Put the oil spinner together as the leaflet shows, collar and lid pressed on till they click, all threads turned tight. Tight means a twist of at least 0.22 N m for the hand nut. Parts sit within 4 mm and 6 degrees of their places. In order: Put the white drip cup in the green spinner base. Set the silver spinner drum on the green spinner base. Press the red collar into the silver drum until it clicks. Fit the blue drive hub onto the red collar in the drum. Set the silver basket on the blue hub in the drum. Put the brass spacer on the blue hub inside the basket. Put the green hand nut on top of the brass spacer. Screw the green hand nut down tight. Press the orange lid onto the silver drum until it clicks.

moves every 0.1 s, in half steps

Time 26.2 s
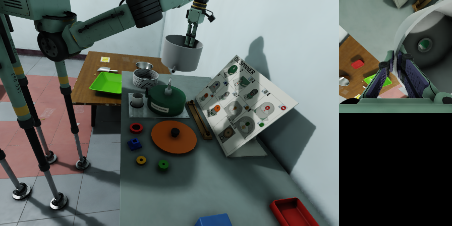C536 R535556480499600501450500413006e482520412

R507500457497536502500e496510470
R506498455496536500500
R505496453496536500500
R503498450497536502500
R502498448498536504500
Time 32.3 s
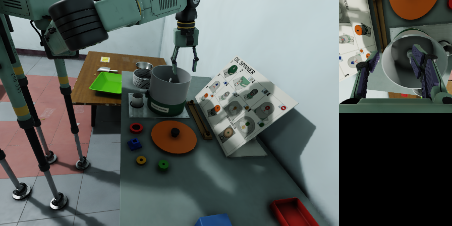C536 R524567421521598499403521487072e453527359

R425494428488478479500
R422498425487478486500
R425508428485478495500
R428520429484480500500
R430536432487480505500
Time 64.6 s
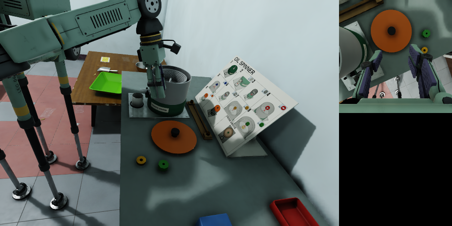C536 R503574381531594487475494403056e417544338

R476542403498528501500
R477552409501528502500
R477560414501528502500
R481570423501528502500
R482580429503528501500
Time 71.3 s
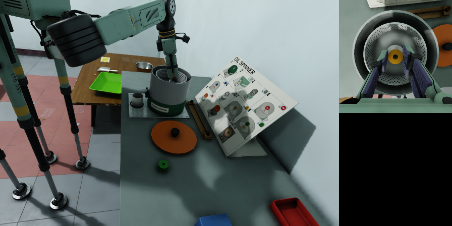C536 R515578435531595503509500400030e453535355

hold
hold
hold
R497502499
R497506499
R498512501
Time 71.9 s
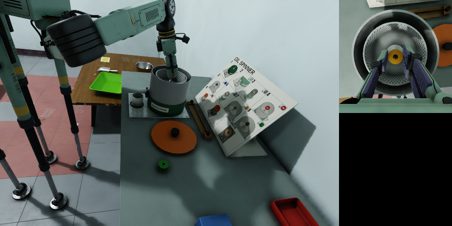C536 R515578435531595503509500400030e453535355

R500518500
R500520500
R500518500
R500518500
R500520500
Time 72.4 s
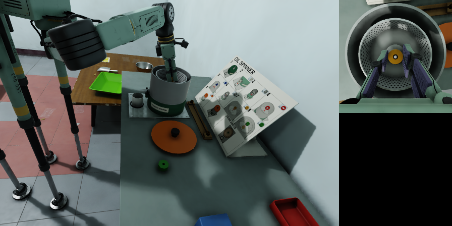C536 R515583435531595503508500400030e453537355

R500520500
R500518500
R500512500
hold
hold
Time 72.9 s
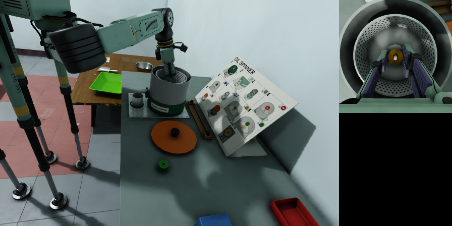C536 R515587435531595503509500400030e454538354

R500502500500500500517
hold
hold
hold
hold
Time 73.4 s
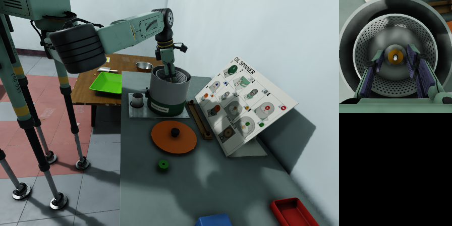C536 R515587435531595503509500400048e454538354

hold
R496484500
R486458499
R478432490498496501510e485480497
R477418476497490502500
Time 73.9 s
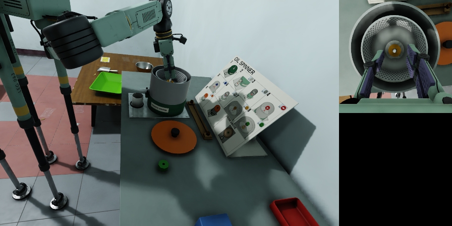C536 R512577433531595503511499401049e452536354

R482426453492482502500
R484450426488476503500
R489472407484470500500
R492490400481470499500
R497502400479470500500
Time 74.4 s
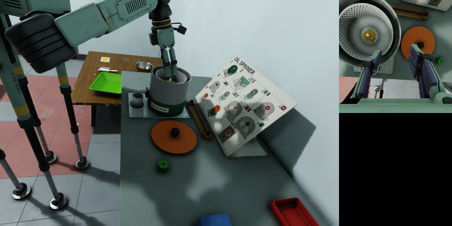C536 R509567411530595497534487407058e439537347

R500508401479470500500
R502514404478472499500e443514478
R502516401477472500500e433500481
R503518403479472503500e444506484
R507522401480470505500e453520483
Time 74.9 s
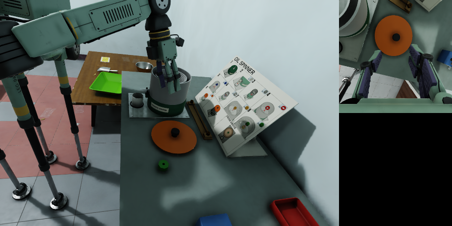C536 R510571385531594488558471424058e423541340

R509528404481470504500
R511534403482470506500
R510540406484468509500
R511548412488468512500
R511554420492470514500
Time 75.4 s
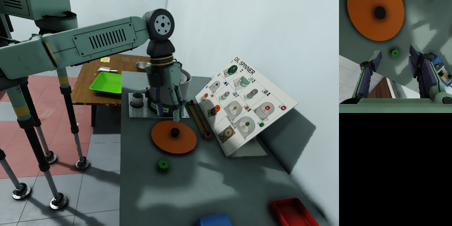C536 R513582360528595485579468448058e415549337

R510560429496472516500
R507566438499470519500
R507566449502472520500
R505566460506474522500
R503566470509476523500
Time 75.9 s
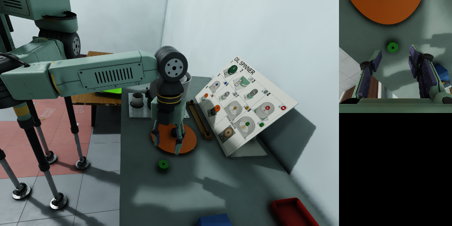C536 R514600346512599493595486470058e418556337

R502564476510478522500
R502556483509480520500
R500540488506486515500
hold
R500502500500498500500
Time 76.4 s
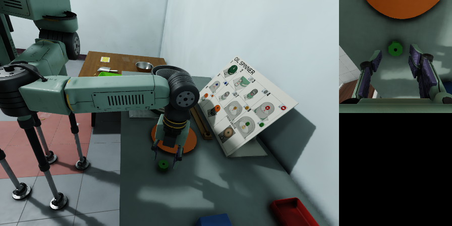C536 R515610342500600500598500482058e425561338

hold
hold
R501516502500502500500
R502532503500504500500
R501534502
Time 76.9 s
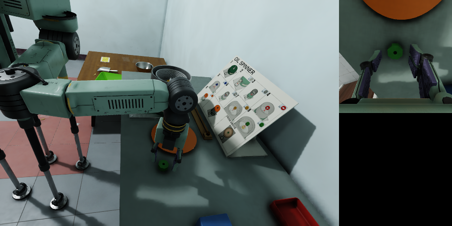C536 R515614343500600500598500481058e425563337

R500528500
R500524500
R500522500
R500514500
hold
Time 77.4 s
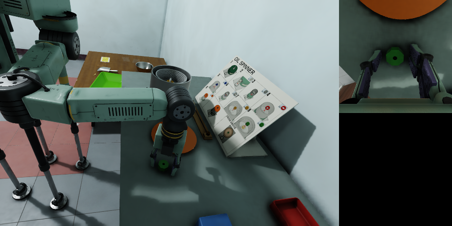C536 R515619343500600500598500481058e425565337

hold
R500498500500500500466
hold
R500500500
hold
hold
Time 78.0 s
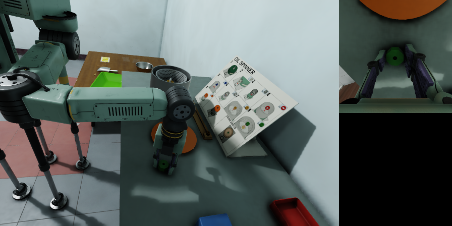C536 R515619343500600500598500481034e425565337

hold
hold
hold
hold
hold
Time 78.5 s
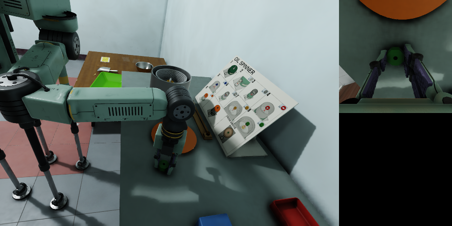C536 R515619343500600500598500481032e425565337

R500486500
R500462500e503488501
R500444500
R500442500
R500456500
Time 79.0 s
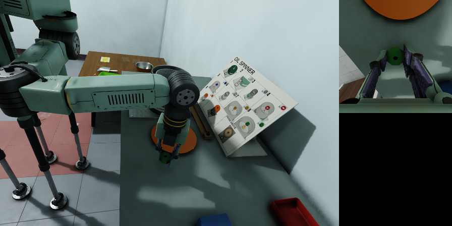C536 R515608342500600500598500481032e425561338

R500480500
hold
hold
R502474511493492492500
R501448522486482485500
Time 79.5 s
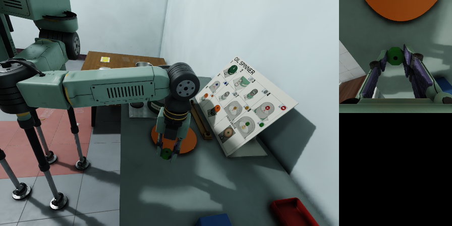C536 R515603344504600497599496485032e425559338

R501434534484478481500
R502434543484476481500
R502432555484474481500
R502434563484472481500
R502440575486470485500
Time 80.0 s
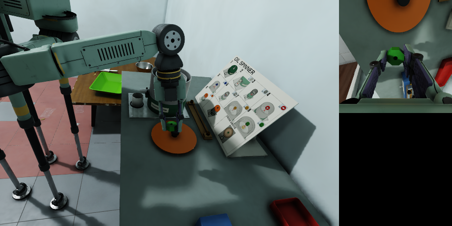C536 R515585358524596485597478511032e419551337

R503446584488470488500
R504448593492468491500
R502452598495466496500e532478511
R503460600496466500500e543478514
R503464605498466504500e552478518
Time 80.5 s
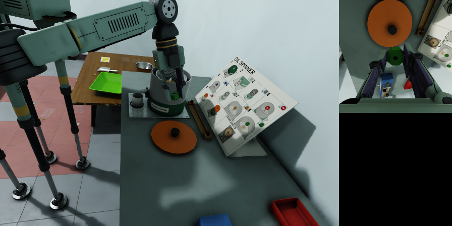C536 R516573384533594487588475541032e425544340

R502466606499468505500
R500470607501468509500
R501474601504468514500
R501478601504468519500
R500484595502470520500
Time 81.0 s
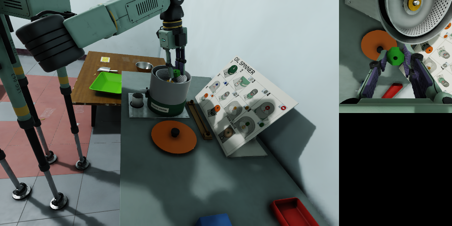C536 R516565411524597497574484565032e442536348

R500490595501470522500
R500500591501472525500
R500514583501476525500
R498532568500478521500
R500550547500482516500
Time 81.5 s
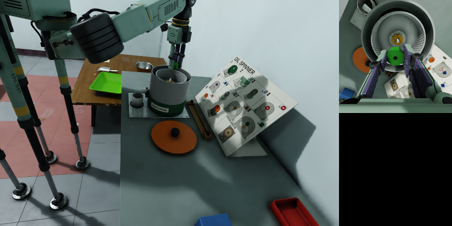C536 R516569433503600500559498581032e462534362

R500558523499490510500
R500554507500496504500
R500530500
hold
R500500500
hold
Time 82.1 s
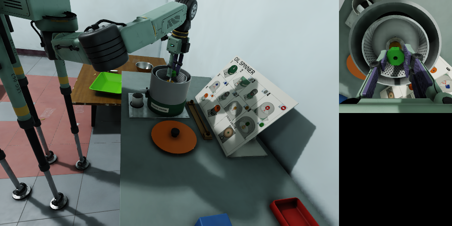C536 R516578435500600500556500583032e465539363

hold
R498502501
R498506501
R498512501
R500514500
R500516500
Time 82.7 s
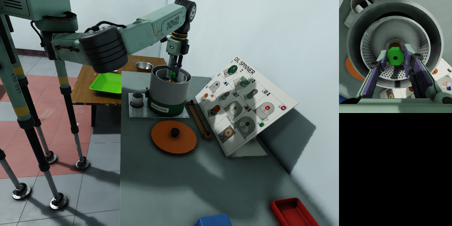C536 R515580435500600500556500583032e465540363

R500516500
R500516500
R500516500
hold
R500504500
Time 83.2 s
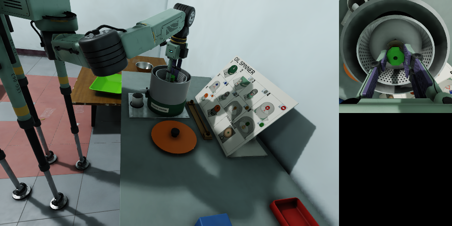C536 R515584435500600500556500583032e465542362

hold
hold
R500504500500544500500
R500504500500588500500
R500504500500604500500
R500504500500606500500
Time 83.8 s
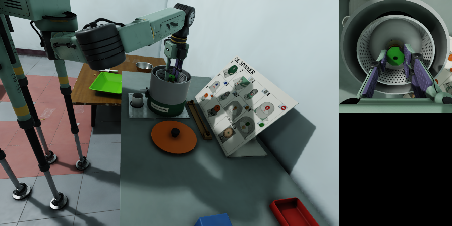C536 R515584435500600500589500545032e463537362

R500504500500606500500
R500504500500606500500e488472503
R500504500500606500500e497494499
R500504500500604500500
R500504500500604500500e503504501
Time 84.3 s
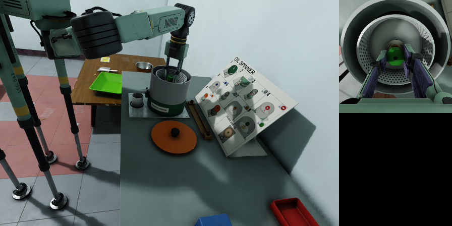C536 R515584435500600500588500453032e461531363

R500504500500608500500
R500504500500608500500e499502498
R500504500500606500500e502504499
R500504500500608500500e500500500
R500504500500604500500e503504501
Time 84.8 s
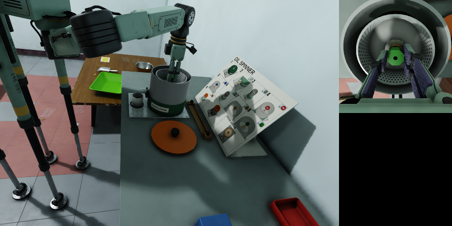C536 R515584435500600500509500400032e461531363

R500504500500604500500e503504501
R500504500500604500500e501506497
R500504500500606500500e497496499
R500502500500606500500e502504499
R500502500500608500500e499500498
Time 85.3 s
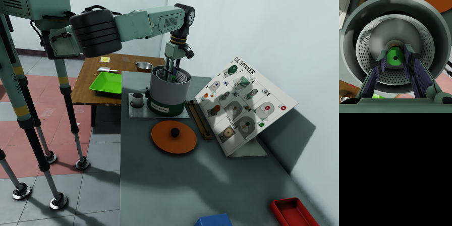C536 R515584435500600500423500436032e461532363

R500502500500606500500e499502498
R500502500500608500500e499500498
R500502500502598499500
R500502500502562499500
R500502500500522500500
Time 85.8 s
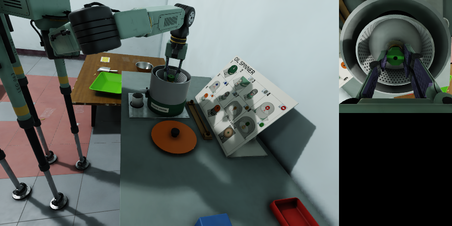C536 R515584435500600500401500515032e460530363

hold
hold
R500502500500500500511
hold
hold
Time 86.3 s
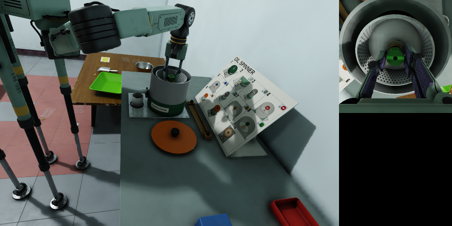C536 R515584435500600500401500517040e460530363

hold
R500500500
hold
R500500500500476500500
R500500500500434500500
R500500500500406500500e515540494
